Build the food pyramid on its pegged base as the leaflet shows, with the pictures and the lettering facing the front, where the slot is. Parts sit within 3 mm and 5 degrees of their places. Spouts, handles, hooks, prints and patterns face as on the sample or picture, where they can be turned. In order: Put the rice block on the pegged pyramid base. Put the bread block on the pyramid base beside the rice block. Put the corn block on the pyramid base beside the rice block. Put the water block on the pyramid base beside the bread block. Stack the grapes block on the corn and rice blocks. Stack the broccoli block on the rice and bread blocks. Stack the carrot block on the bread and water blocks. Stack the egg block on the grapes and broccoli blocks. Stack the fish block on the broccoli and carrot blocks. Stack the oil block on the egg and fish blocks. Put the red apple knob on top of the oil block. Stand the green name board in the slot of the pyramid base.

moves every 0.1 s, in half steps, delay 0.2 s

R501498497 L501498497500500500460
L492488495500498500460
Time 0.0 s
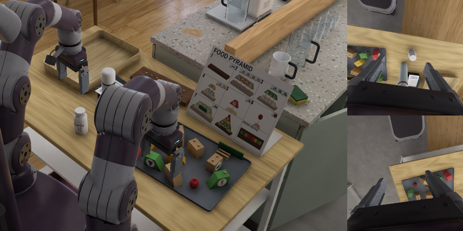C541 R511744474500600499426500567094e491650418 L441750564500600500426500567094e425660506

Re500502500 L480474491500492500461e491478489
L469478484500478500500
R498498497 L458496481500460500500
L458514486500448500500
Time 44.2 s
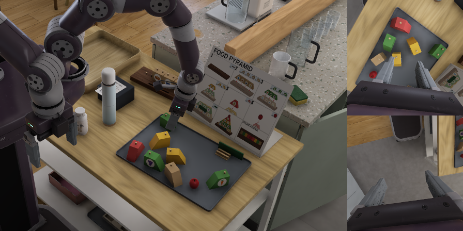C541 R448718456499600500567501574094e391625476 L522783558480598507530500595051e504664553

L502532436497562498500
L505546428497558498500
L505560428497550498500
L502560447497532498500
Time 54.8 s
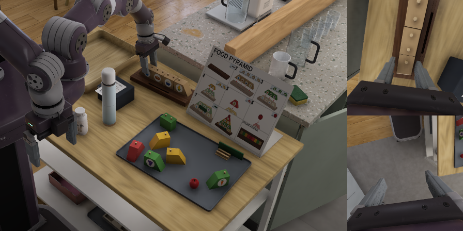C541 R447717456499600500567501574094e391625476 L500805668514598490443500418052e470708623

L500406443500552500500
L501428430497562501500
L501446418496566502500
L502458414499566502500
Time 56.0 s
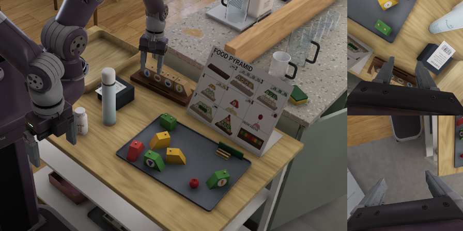C541 R447718456499600500567501574094e391625476 L502777621495599484405500532051e480663602

L502506409497564501500
L503508412498564499500
L503512412498564499500
L503516412500564500500
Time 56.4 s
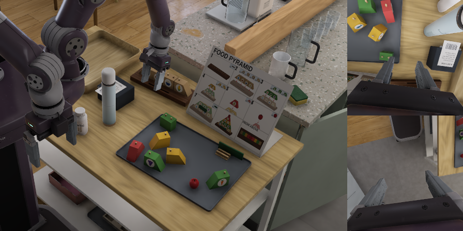C541 R447718456499600500567501574094e391625476 L503778601487598489431499572051e486659591

L503520415500564500500
L504524418497564501500
L504526418497564501500
L506530419498564499500
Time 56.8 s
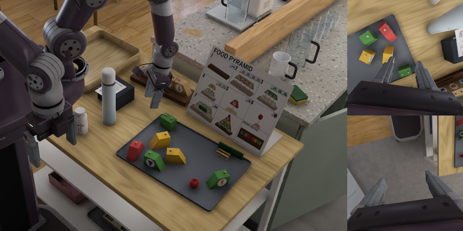C541 R447718456499600500567501574094e391625476 L504783580482598497479499598051e495661574

L506534419498564499500
L507538417498562499500
L506548410498554499500
L506556410498544499500
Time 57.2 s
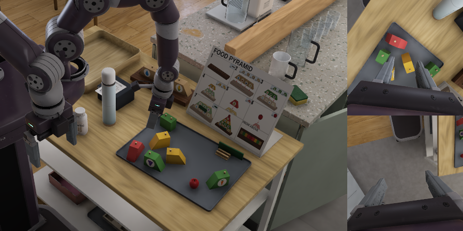C541 R447718456499600500567501574094e391625476 L506791563483598506527499596051e501667558

L504554429498528499500
L504544455
L500526481498502499500
L498508496
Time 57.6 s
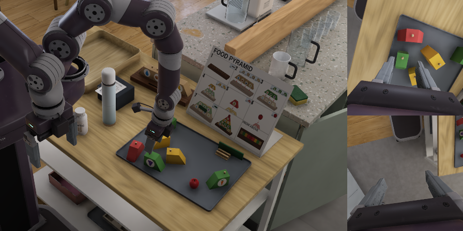C541 R448718456499600500567501574094e391625476 L507802547484598509548499588051e505677543

hold
hold
hold
hold
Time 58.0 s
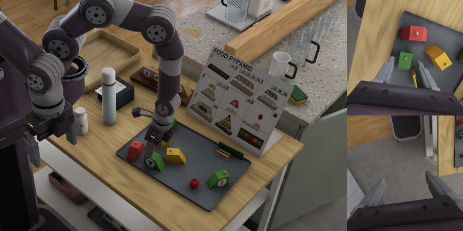C541 R447718456499600500567501574094e391625476 L507803547484598509548500588051e505679543

hold
L499498502
hold
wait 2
L498520499
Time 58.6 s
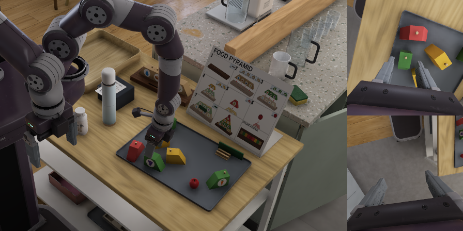C541 R448718456499600500567501574094e391625476 L507803547485598509548500588051e505679543

L500542500
L500550500498500499500
L498544499
L497524501
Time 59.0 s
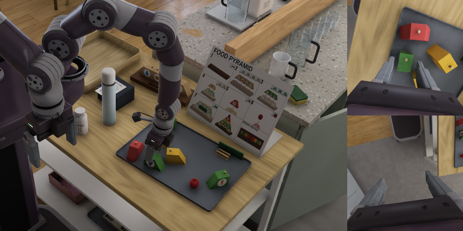C541 R448718456499600500567500574094e391625476 L508811547484598508548500588051e507686543

hold
hold
hold
L498498499
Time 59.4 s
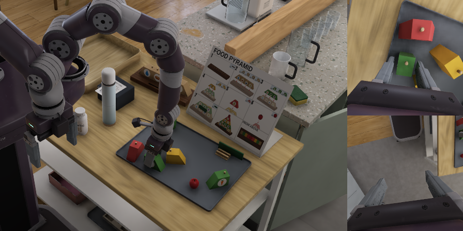C541 R448718456499600500567501574094e391625476 L508814547485598508548500588051e507689543

L498498499500500500475
hold
hold
hold
hold
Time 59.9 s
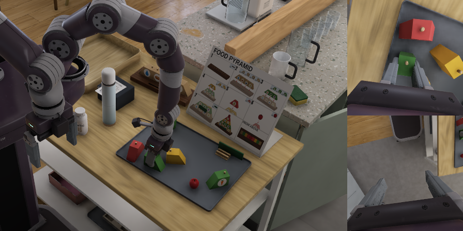C541 R448718456499600500567501574094e391625476 L508814547485598508548500588032e507689543

L497498501500500500493
L497498501500500500504
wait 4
L500472500
L500442504
L499418521
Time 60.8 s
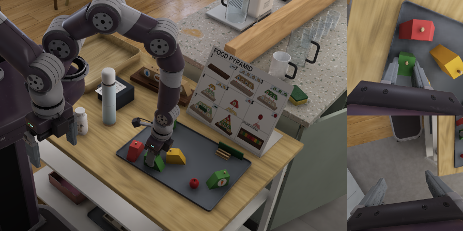C541 R448718456499600500567501574094e391625476 L508812547485599508548500588032e507687543

L500408542
L505428576
L510458605
L515478620502502501500
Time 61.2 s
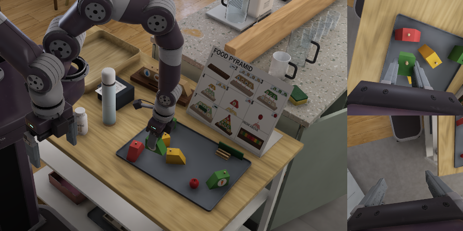C541 R447718456499600500567500574094e391625476 L509795556485599507548501588032e504671552

L522486624503504499500
L525490624503506499500
L523492622503506499500
L525492624503506499500
